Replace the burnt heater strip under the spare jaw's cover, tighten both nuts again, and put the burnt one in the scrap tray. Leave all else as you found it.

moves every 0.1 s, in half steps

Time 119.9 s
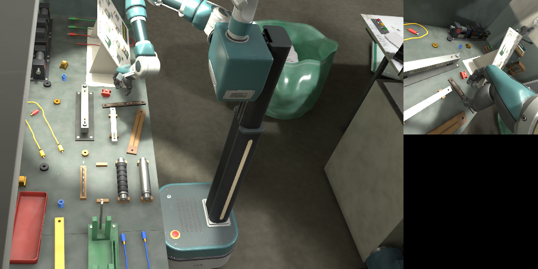C546 R478818596498600502430497571034t515522624i523571626m506571626r490540566l478539559e481734648

R489496421500410502500e495490483
R489498421500410502500
R489506421500410500500
R489514419500410500500
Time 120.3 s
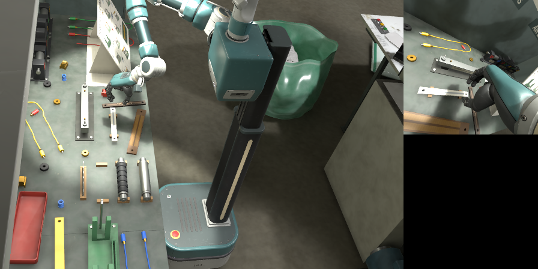C546 R476819580497600501401496516034t515522624i523571626m506571626r490540566l478539559e480731644

R489532433498426500500
R493558457498450500500
R498570478498476500500
R500562490498492500500
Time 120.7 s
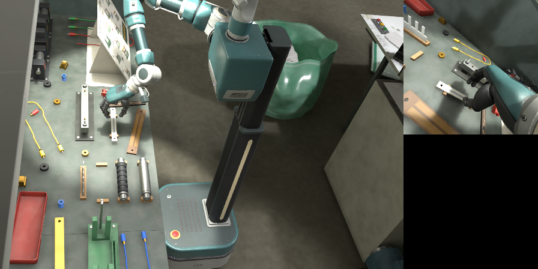C546 R474830572496600500401496485034t515522624i523571626m506571626r490540566l478539559e479735642

R503540495
R504518499500500500500
R502504500
hold
hold
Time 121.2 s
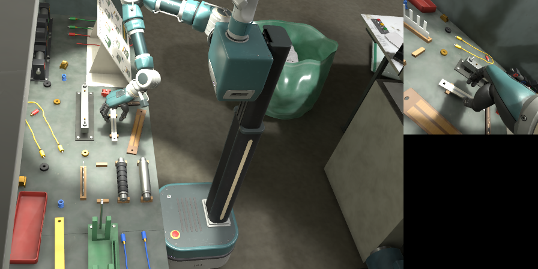C546 R475833572496600499401496484034t515522624i523571626m506571626r490540566l478539559e478739641

hold
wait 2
R502516502t500501500m500499500
R504530501e499534508
R504538501e502548514
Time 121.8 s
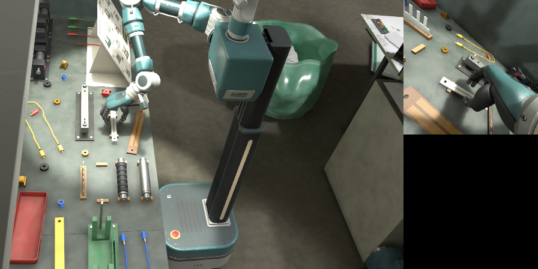C546 R475836573496600499401496484033t515523624i523571626m506571626r490540566l478539559e478742641

R502534500e502540512
R504532499
R504522497
R504516497
